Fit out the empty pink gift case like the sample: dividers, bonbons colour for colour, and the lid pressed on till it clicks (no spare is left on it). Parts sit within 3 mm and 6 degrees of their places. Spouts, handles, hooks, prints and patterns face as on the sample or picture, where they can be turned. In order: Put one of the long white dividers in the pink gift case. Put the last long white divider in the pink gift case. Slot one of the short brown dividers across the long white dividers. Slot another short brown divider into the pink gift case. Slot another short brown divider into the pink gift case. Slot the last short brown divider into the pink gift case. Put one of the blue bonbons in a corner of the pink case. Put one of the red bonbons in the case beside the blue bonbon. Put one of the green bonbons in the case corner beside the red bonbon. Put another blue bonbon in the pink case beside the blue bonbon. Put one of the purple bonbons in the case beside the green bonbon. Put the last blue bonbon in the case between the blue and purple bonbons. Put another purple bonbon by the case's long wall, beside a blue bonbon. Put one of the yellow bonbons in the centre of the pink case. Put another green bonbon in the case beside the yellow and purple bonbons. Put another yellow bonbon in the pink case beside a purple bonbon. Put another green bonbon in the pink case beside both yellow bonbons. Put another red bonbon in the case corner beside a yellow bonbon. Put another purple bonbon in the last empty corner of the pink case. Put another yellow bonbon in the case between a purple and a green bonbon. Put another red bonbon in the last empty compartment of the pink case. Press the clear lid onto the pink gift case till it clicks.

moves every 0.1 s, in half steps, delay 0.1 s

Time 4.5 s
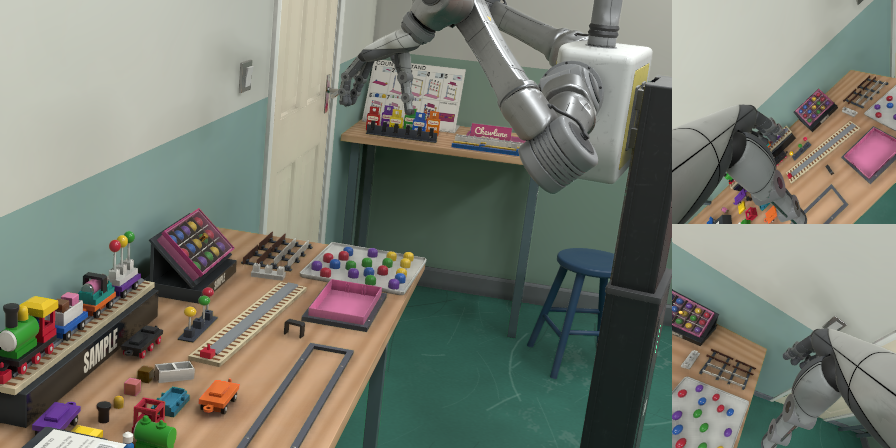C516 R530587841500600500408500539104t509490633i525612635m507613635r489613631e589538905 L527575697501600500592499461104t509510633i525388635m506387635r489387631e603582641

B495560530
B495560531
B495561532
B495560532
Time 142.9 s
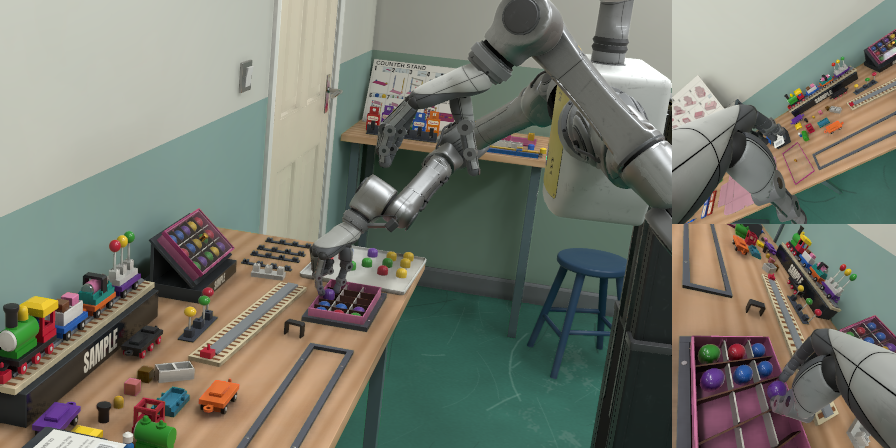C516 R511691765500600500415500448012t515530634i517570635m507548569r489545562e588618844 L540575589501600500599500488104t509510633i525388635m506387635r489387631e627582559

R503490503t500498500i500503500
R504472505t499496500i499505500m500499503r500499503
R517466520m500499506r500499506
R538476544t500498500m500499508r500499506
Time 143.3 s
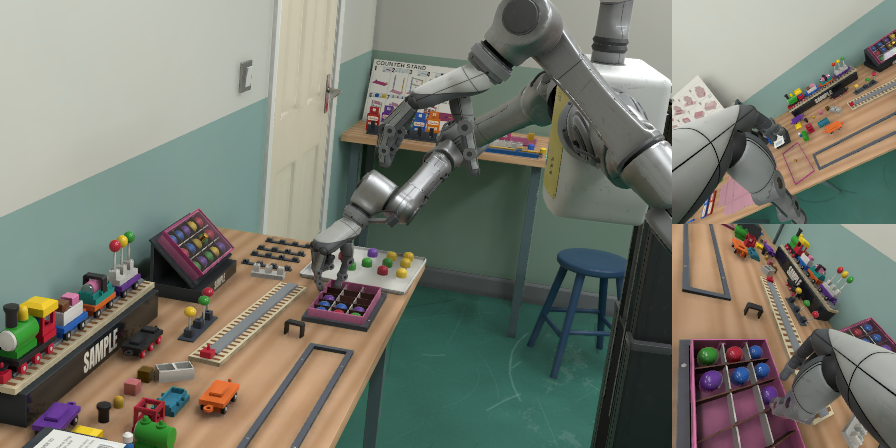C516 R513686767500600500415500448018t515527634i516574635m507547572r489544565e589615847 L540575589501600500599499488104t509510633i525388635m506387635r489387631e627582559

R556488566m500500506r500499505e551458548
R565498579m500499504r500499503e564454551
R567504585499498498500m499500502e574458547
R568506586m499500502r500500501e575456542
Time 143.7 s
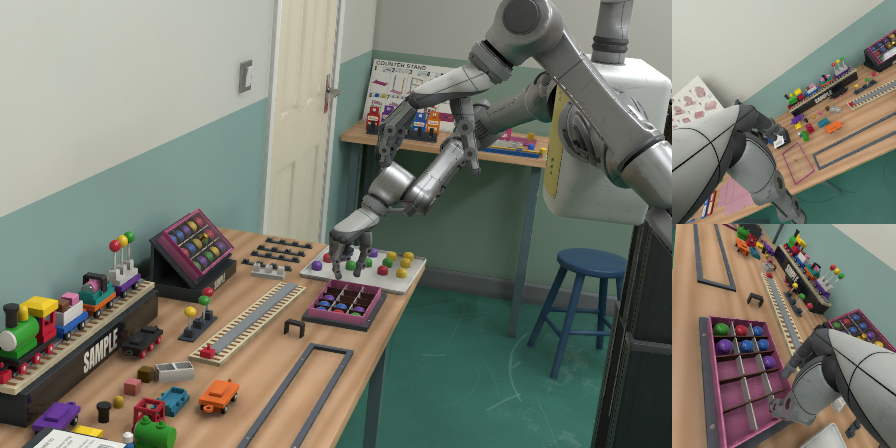C516 R525685783500600500415500447018t515526634i516575635m507546579r489543570e603606858 L541575589500600500599500488104t509510633i525388635m506387635r489387631e627582559

R568506586r500500501e575450539
R570506585e573446533
R568506584i500499500
R568506584
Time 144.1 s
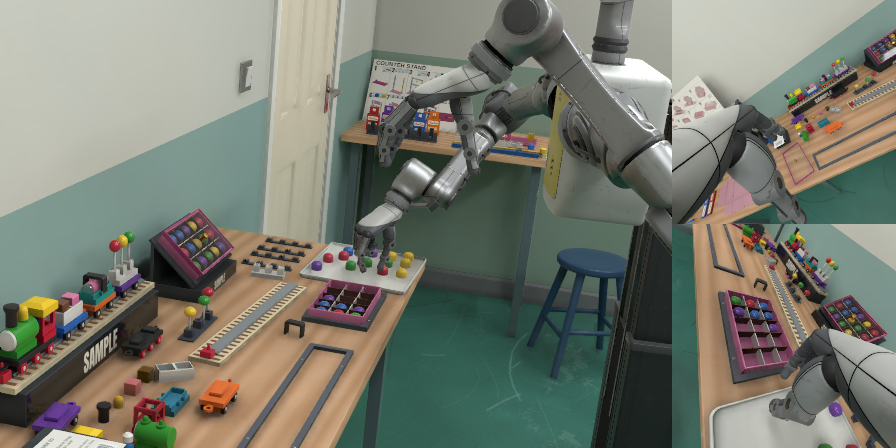C516 R540687802500600500415500447018t515526634i516576635m506546580r489543571e620594866 L540575589501600500599500488104t509510633i525388635m506387635r489387631e627581559

R567506585
R564506582
R554506567
R540504547
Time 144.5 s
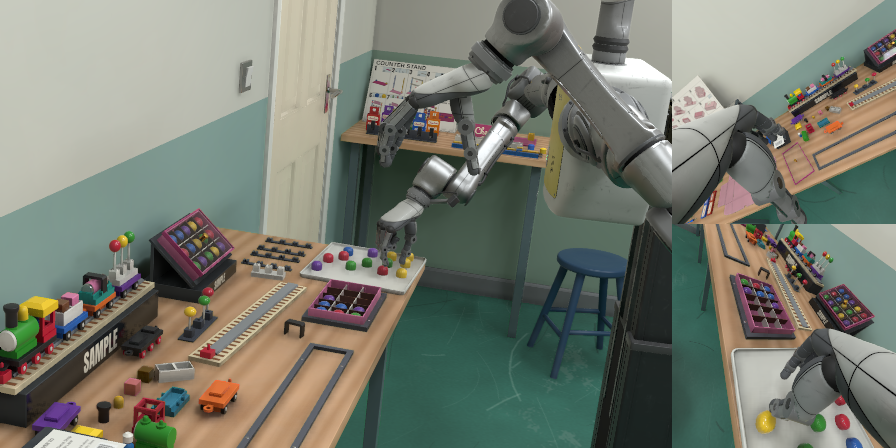C516 R553688819500600500415500447018t515526634i516575635m506546580r489543571e633584869 L541575589500600500599500488104t509510633i525388635m506387635r489387631e627581559

R523502527
R510500512
hold
hold
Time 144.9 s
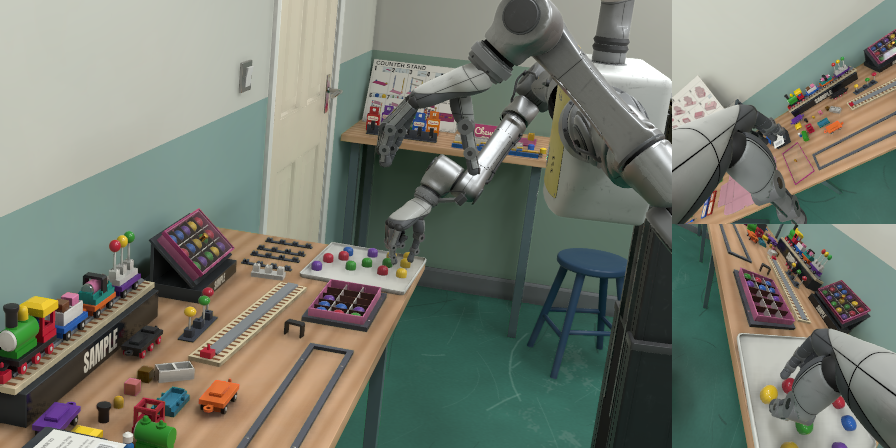C516 R556688823500600500415500447018t515526634i516575635m506546580r489543571e635582869 L540575589501600500599499488104t509510633i525388635m506387635r489387631e627581559

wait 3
R502500499
R500500497
R502498499
hold
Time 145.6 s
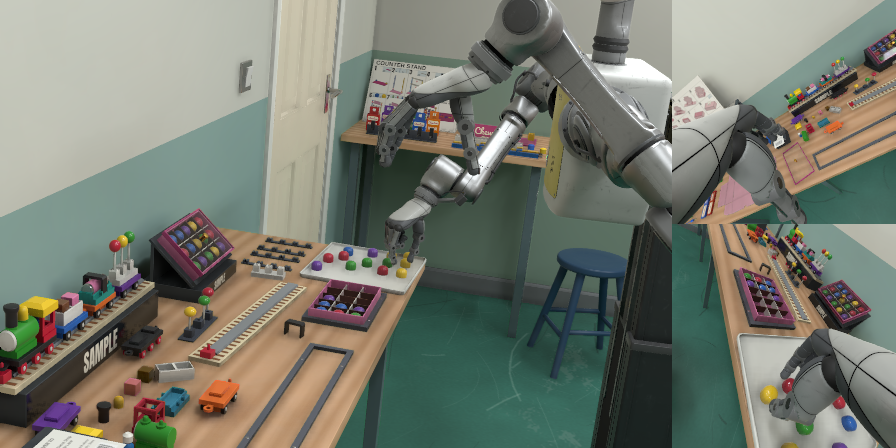C516 R555688823500600500415500447018t515526634i516575635m506546580r489543571e635583869 L540575589501600500599499488104t509510633i525388635m506387635r489387631e627581559

hold
R502512499
R504524499
R504528499
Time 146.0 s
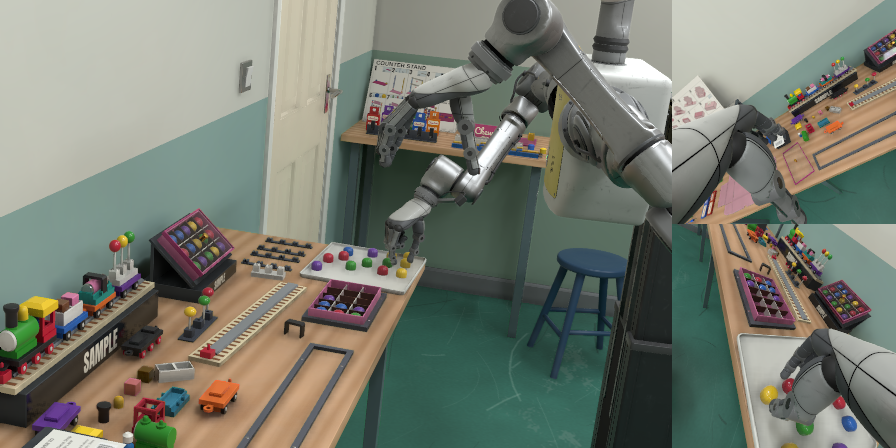C516 R556690822500600500415500447018t515526634i516575635m506546580r489543571e635585868 L541575589501600500599500488104t509510633i525388635m506387635r489387631e627581559

R503524500
R503514500
hold
R502500499
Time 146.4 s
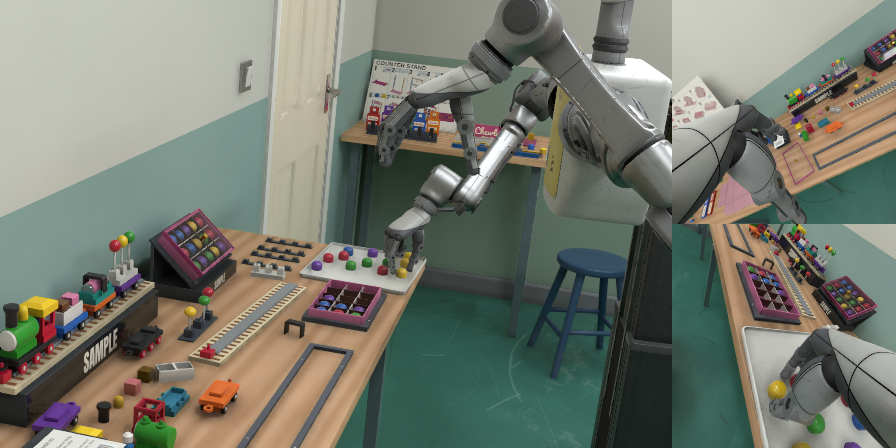C516 R556694822500600500415500447018t515526634i516575635m506546580r489543571e635588868 L540575589501600500599499488104t509510633i525388635m506387635r489387631e627581559

Rt501503500i500499500
Rt501506500i500496500
hold
Rt501505500i500495500
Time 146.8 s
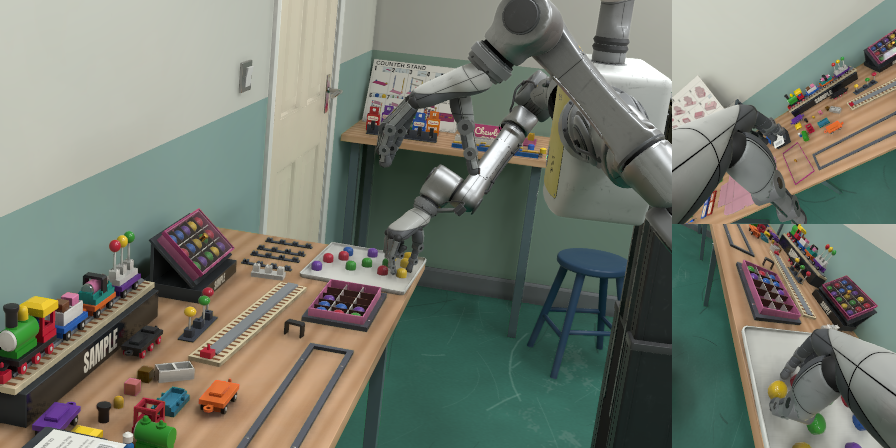C516 R556695822500600500415500447013t515530634i516574635m506546580r489543571e635588868 L540575589501600500599499488104t509510633i525388635m506387635r489387631e627581559

Rt501504500i500495500
Rt501504500i500495500
Rt500503499i500497499
Rt501507498i501493498m500500497r500500497
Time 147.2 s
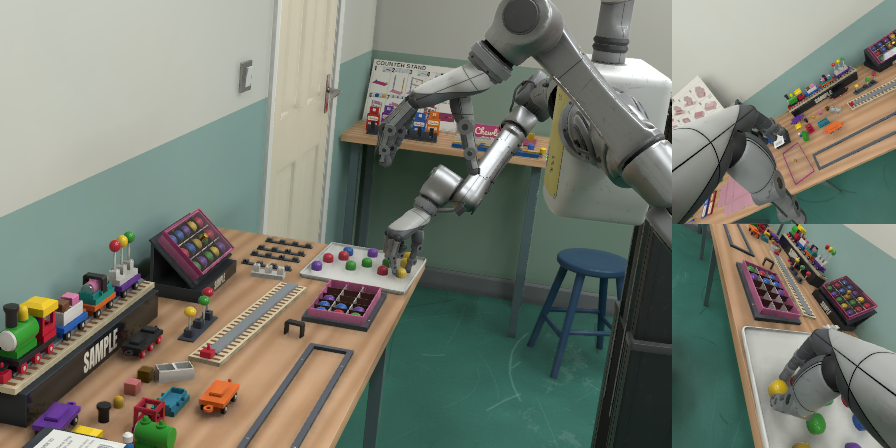C516 R556695822500600500415500447009t516533635i516571636m506547580r489543571e635588868 L540575589501600500599500488104t509510633i525388635m506387635r489387631e627581559

R501496502t501507498
R501482502t501508498i501492498m500500496r500500497
R500464497t501508498m500500497r500500497
R495448488t501508498m500500497r500500497
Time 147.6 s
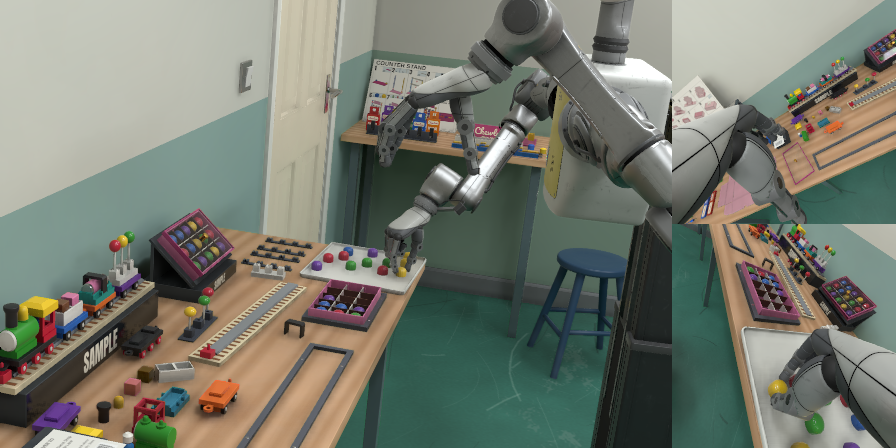C516 R556692822500600500415500447008t516534634i517570635m506547576r489543568e635585868 L540575589501600500599499488104t509510633i525388635m506387635r489387631e627581559

R487442472t500507498m500500497r500500497
R467458446t500507498m500500497r500501497
R454484424t500507498m500500497
R448496411
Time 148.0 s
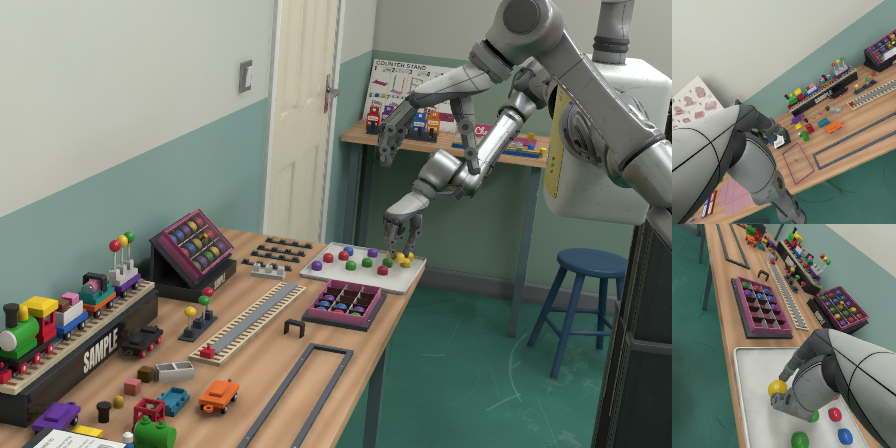C516 R551683814500600500415500447008t516534634i517569635m507547572r489544564e629585868 L541575589500600500599500488104t509510633i525388635m506387635r489387631e627581559

R446498409t500507498m500501498r500501498
R446498409
R448496408e427562473
R448496408
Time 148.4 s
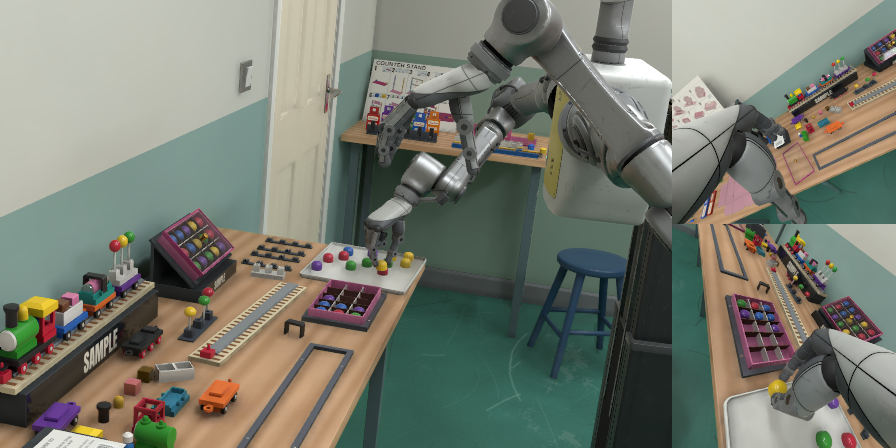C516 R539683794500600500415500447008t516534634i517570635m507548570r489545562e615599864 L540575589501600500599499488104t509510633i525388635m506387635r489387631e627581559

R446498409
R446498409
R449500412
R458512426
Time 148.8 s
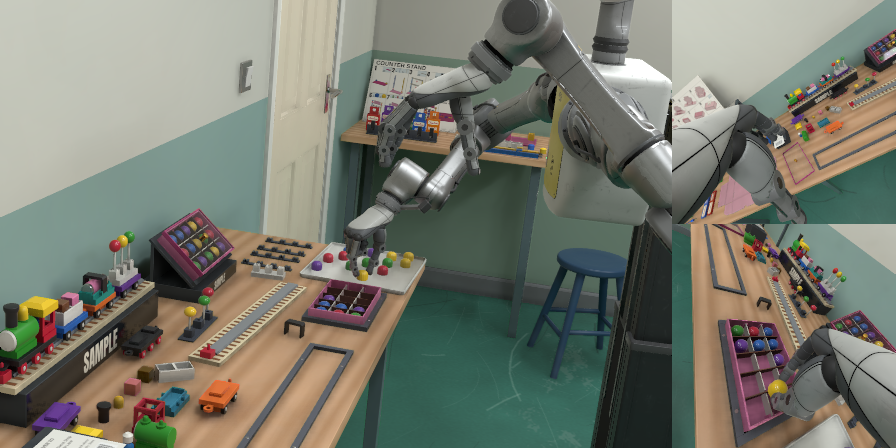C516 R527683773501600500415501447008t516534634i517570635m507548570r489545562e598612853 L540575589501600500599499488104t509510633i525388635m506387635r489387631e627581559

R468526443
R483532470e478532468
R496534493e497522484
R503522500e502514493
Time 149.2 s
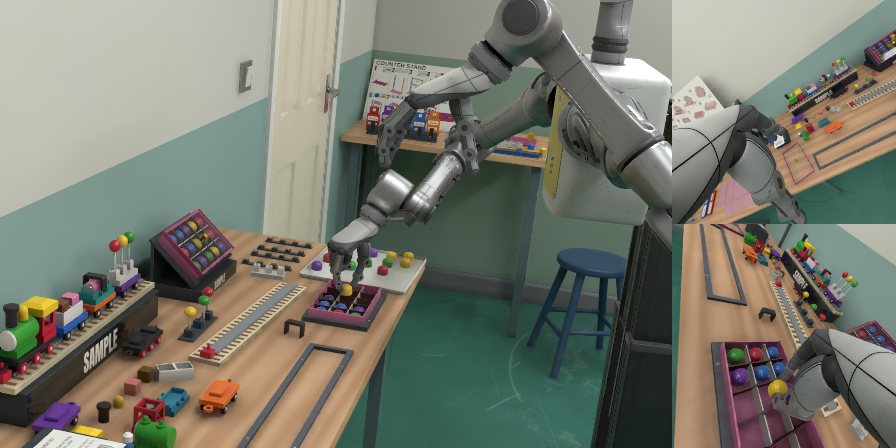C516 R521688762501600500415501447008t516534634i517570635m507548570r489545562e593619846 L540575588501600500599499488104t509510633i525388635m506387635r489387631e627582559

Rt500507498r500501500
R501498502t500507498
Rt500507498
Rt500507498
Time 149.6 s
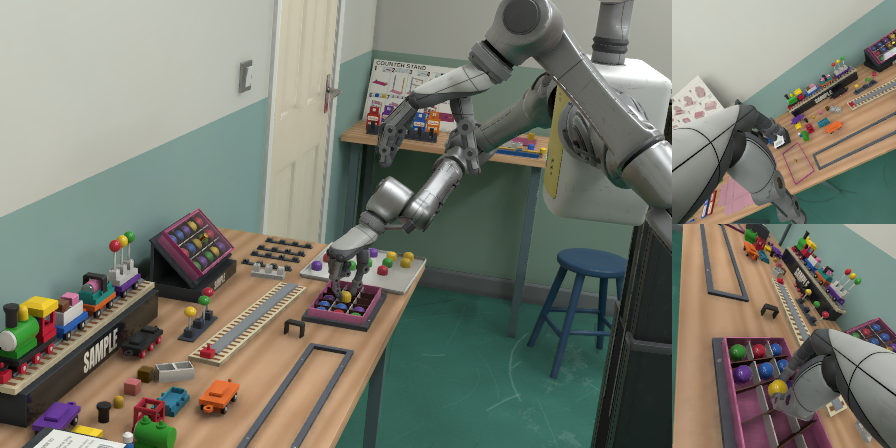C516 R521690762500600500415500447008t516534634i517570635m507548570r489546562e593620846 L540575589501600500599500488104t509510633i525388635m506387635r489387631e627582559

Rt500507498
R503498503t500507498
Rt500507498
R503498503t500507498
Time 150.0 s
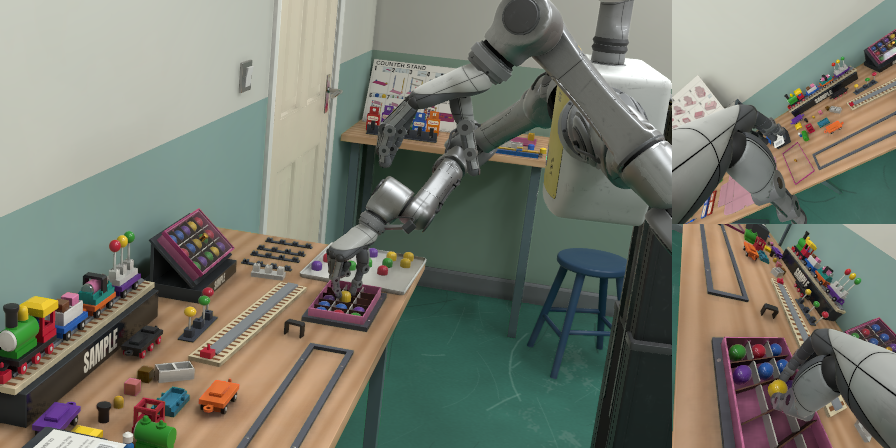C516 R521690763500600500415500447008t516534634i517570635m507548570r489546562e593620846 L540575589501600500599500488104t509510633i525388635m506387635r489387631e627582559

Rt500507498
Rt500507498
Rt500507498
R503500503t500507498
R504504502t500507498
R504506502t500503499i501496499
Rt500500501i500499500
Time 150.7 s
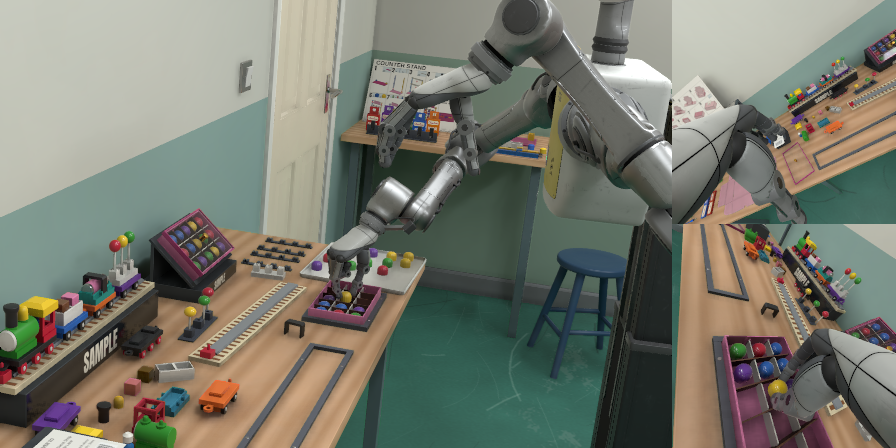C516 R521691763500600500415500447008t516534634i517570635m507548570r489546562e593620846 L540575589501600500599499488104t509510633i525388635m506387635r489387631e627582559

Rt500499500i500501500
hold
Rt500500499i500501500
Rt500499500i500501500
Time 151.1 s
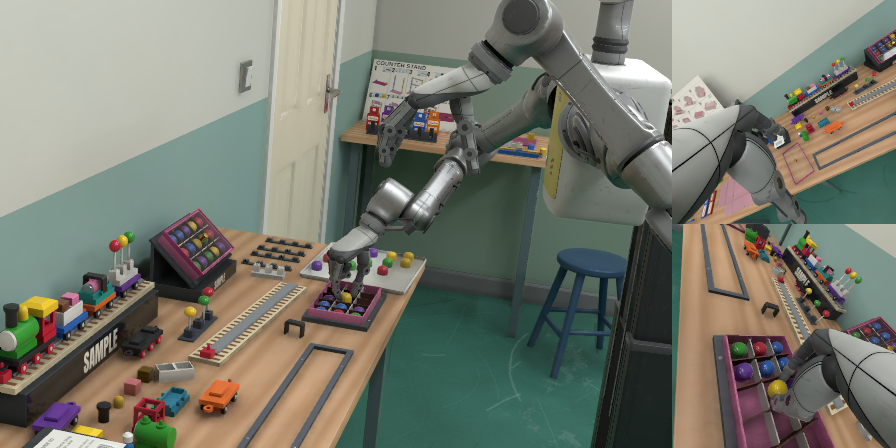C516 R521691763500600500415500447011t516532634i517571636m507548570r489546562e593620846 L540575589501600500599499488104t509510633i525388635m506387635r489387631e627582559

R501490502t500498500i500503500
R503474503t499496500i500504500m500500501r500500501
R503466519t499496500i499502500m500498504r500498505
R505470546t499496500m500500506r500499506
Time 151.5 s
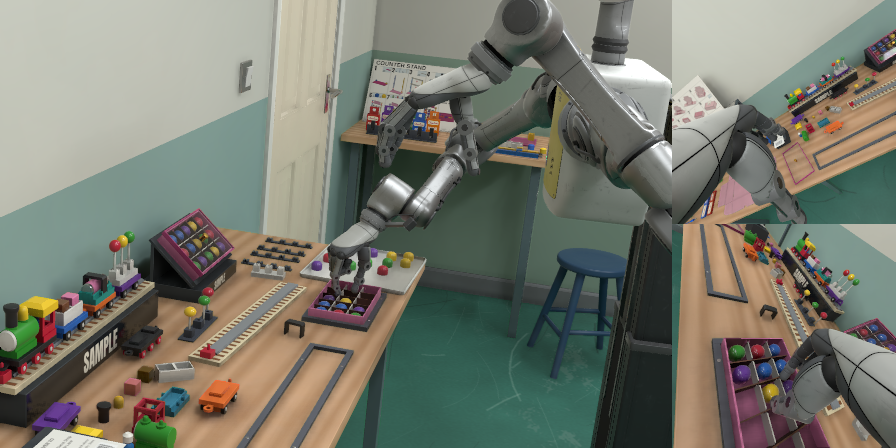C516 R521687764500600500415500447016t515529634i517575636m507547572r489545563e593617848 L540575589501600500599499488104t509510633i525388635m506387635r489387631e627582559

R508482572m500500507r500499506
R510496592r500499505
R509504600m500500503
R509504603m500500502e535444536
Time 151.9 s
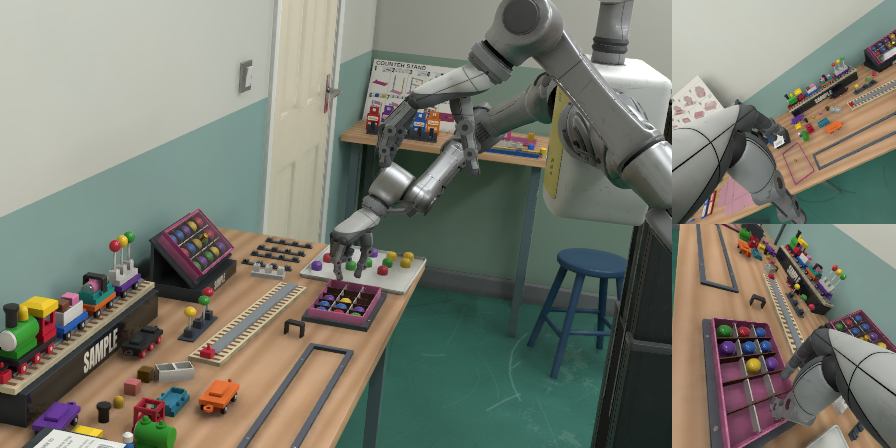C516 R522686783500600500415500447018t515527634i516575636m507547578r489544571e601607857 L541575589500600500599500488104t509510633i525388635m506387635r489387631e627582559

R509506603m500500502e533442532
R507506601e528446526
R509506600e524450522
R510506602e518450519
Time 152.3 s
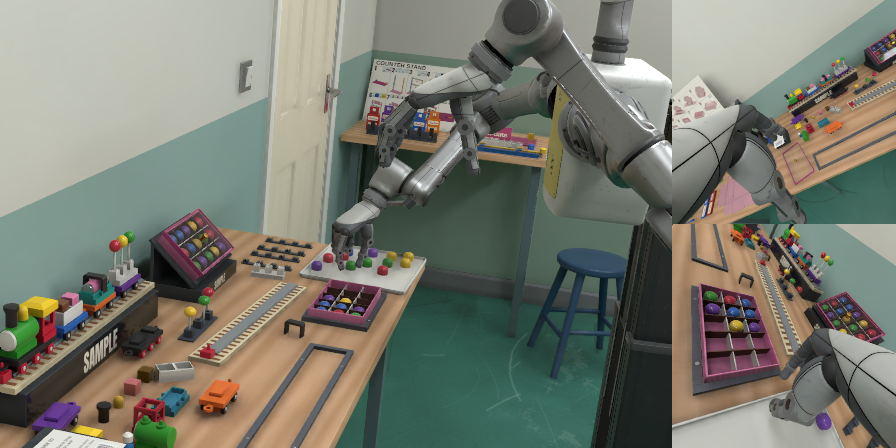C516 R524687805500600500415500447018t515527634i516575636m507547580r489543571e608595863 L540575589501600500599500488104t509510633i525388635m506387635r489387631e627582559

R509504600e510448515
R508504593500502500500e502448512
R506504579
R505502556
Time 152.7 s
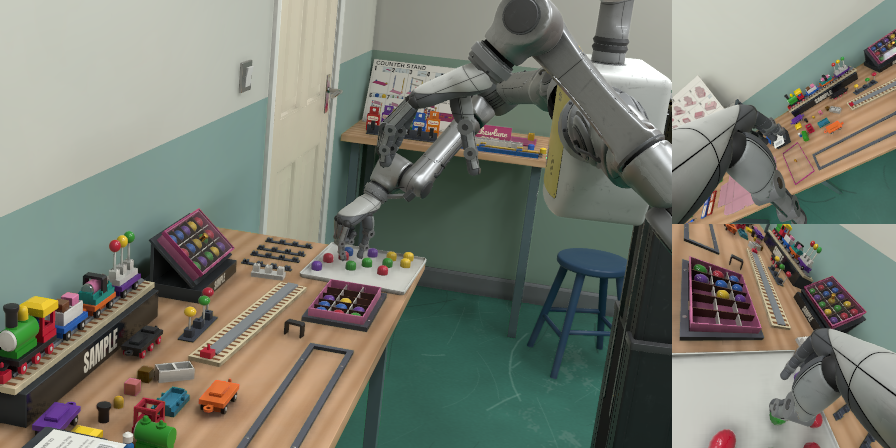C516 R525688825500600499415500448018t515527634i516575636m507547580r489543571e609584866 L540575589500600500599500488104t509510633i525388635m506387635r489387631e627582559

R504500533
hold
hold
hold
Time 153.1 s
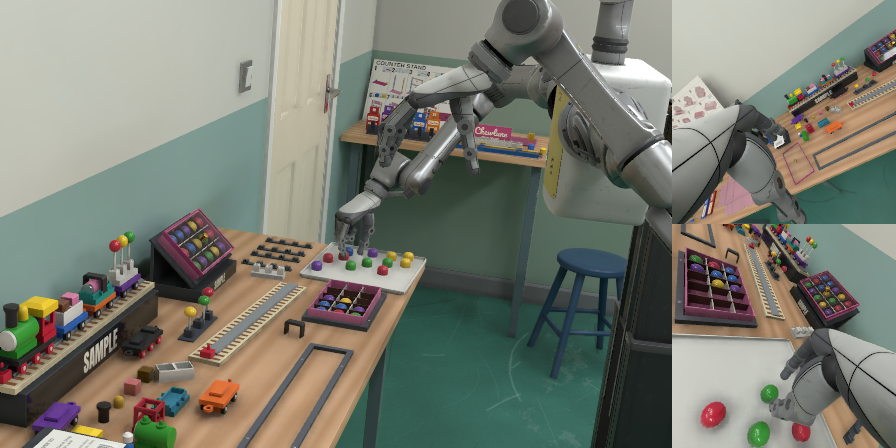C516 R525688829500600500415500448018t515527634i516575636m507547580r489543571e608582866 L540575589500600500599500488104t509510633i525388635m506387635r489387631e627582559

hold
hold
R502500496
hold
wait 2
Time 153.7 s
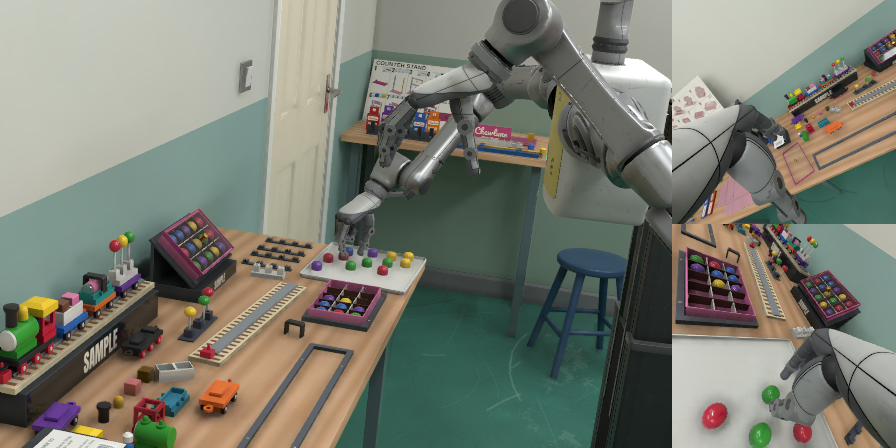C516 R525689829500600500415500448018t515527634i516575636m507547580r489543571e609582866 L540575589501600500599499488104t509510633i525388635m506387635r489387631e627582559

R500510500
R498522501
R498526501501498502500
R501522502
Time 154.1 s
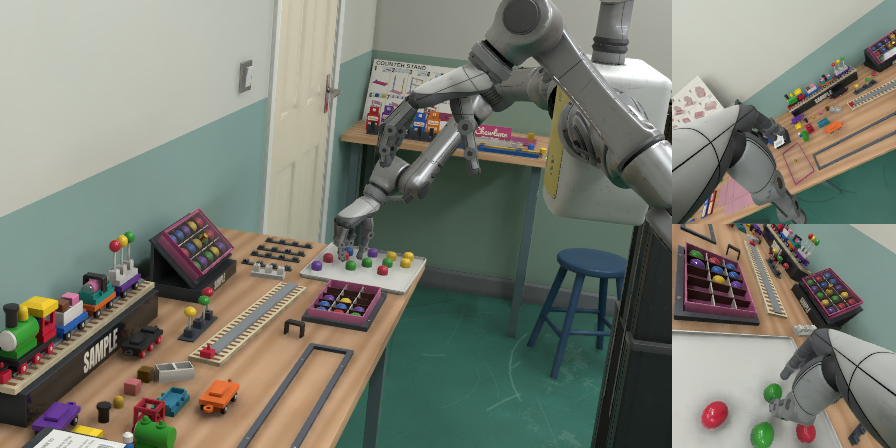C516 R524693829500600500415500447018t515527634i516575636m507547580r489543571e608585865 L540575589501600500599499488104t509510633i525388635m506387635r489387631e627582559

R504514502500500500500
hold
R502498499
Rt500501500i500497500
Rt501505500i501494500
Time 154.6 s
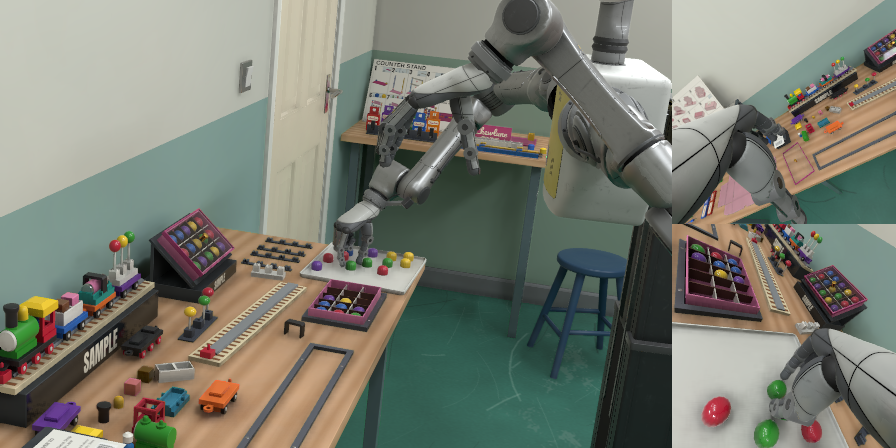C516 R524694829500600500415500447018t515527634i516575636m507547580r489543571e607587865 L540575589500600500599500488104t509510633i525388635m506387635r489387631e627582559

hold
Ri500494500
Rt501503500i500494500
Rt500501500i500499499
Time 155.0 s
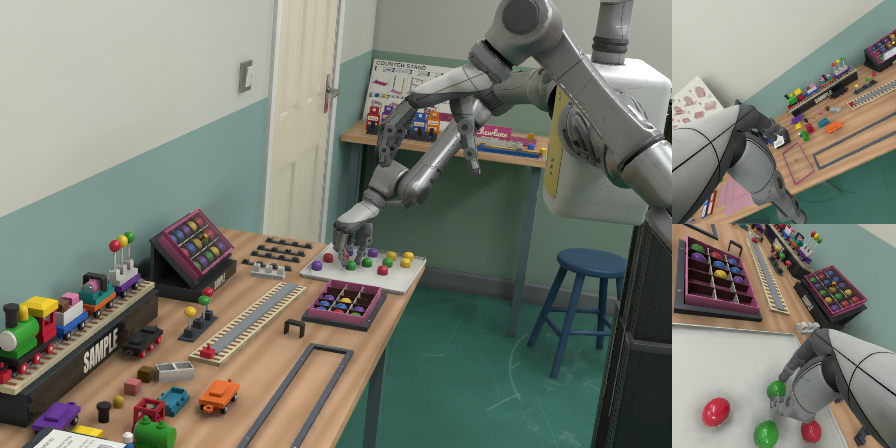C516 R524694829500600500415500447011t515531634i517569636m507547580r489543571e607587865 L540575589501600500599499488104t509510633i525388635m506387635r489387631e627582559

Rt500504499i500496498m500500499
Rt501507498i501493498m500500497r500500497
R503496500t500507498
R503482500t500507498m500500496r500500497
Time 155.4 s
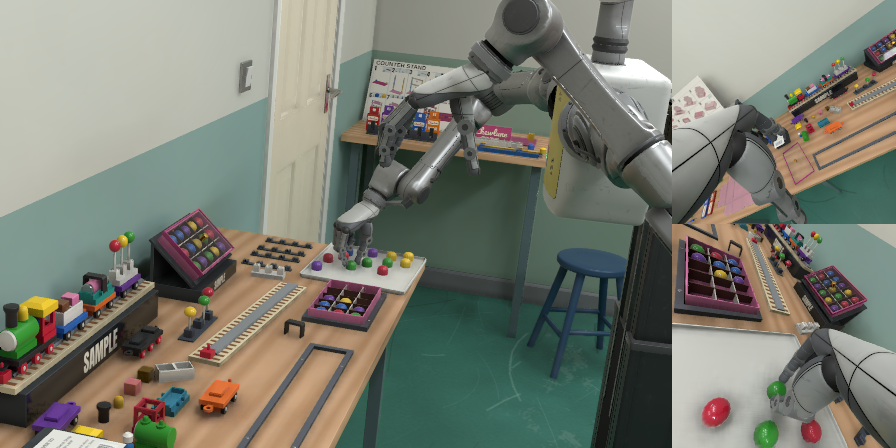C516 R524694829500600500415500447009t515532634i517567635m507547578r489544569e607586865 L540575589501600500599499488104t509510633i525388635m506387635r489387631e627582559

R502464499t500507498i501493498m500500497r500500497
R502448487t500507499m500500497r500500497
R505442469t500506499m500500497r500500497
R508460438
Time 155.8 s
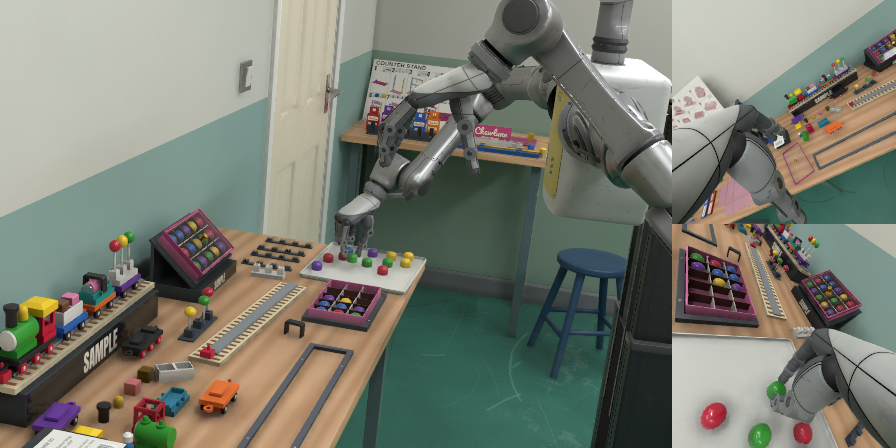C516 R524686827500600500415500447009t515532634i517566635m507547574r490544565e610580866 L540575589501600500599499488104t509510633i525388635m506387635r489387631e627582559

R509484411t500507498m500500497r500501498
R508496399
R508498396t500507498m500501497r500501498
R510498394498500501500
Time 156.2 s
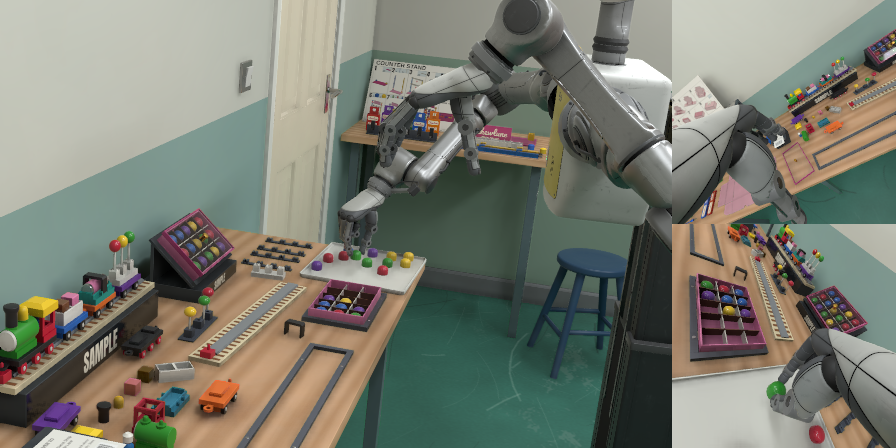C516 R526682808500600500415500447008t516532634i517566635m507547571r489544563e610591865 L541575589501600500599499488104t509510633i525388635m506387635r489387631e627582559

R510498394
R508500396
R510500394e464560467
R510498394
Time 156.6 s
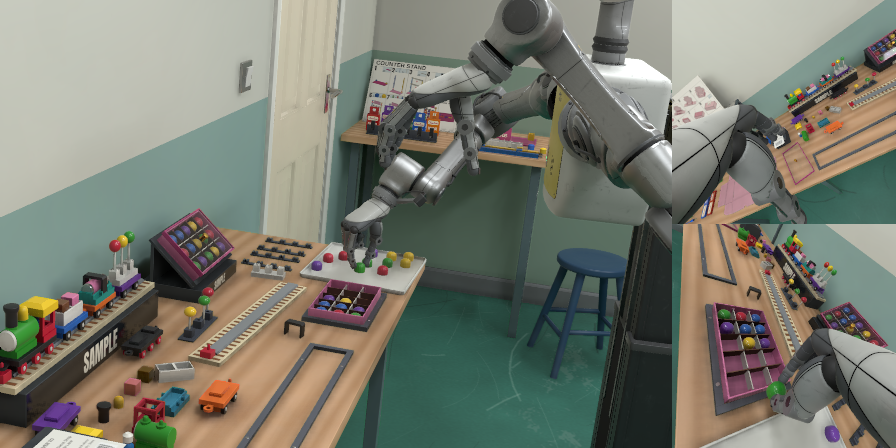C516 R528682785500600500415500447009t516532634i517566635m507548570r489545562e605605859 L540575589501600500599499488104t509510633i525388635m506387635r489387631e627581559

R508500399
R510512413
R508524433
R506532461
